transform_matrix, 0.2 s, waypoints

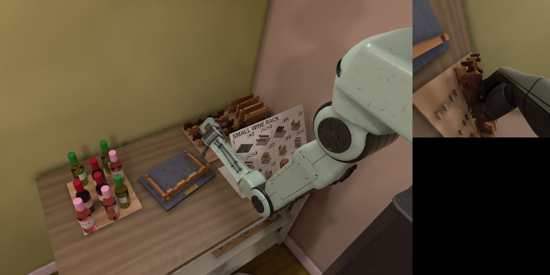R 691 -75 92, 18 -67 -72, 98 19 6, 6, tips 20 44 148, 31 69 150, 9 70 149, -13 52 67. Base. Camera -141 429 1012, 63 -34 -70, -42 -91 6
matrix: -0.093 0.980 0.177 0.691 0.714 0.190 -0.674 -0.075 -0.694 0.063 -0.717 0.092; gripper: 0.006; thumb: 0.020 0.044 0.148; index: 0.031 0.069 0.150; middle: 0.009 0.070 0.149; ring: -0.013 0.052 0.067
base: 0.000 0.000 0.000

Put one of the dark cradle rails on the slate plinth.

matrix: -0.103 0.977 0.185 0.689 0.713 0.202 -0.672 -0.067 -0.694 0.063 -0.717 0.101; gripper: 0.000; thumb: 0.022 0.064 0.140; index: 0.029 0.059 0.146; middle: 0.008 0.060 0.144; ring: -0.013 0.051 0.067
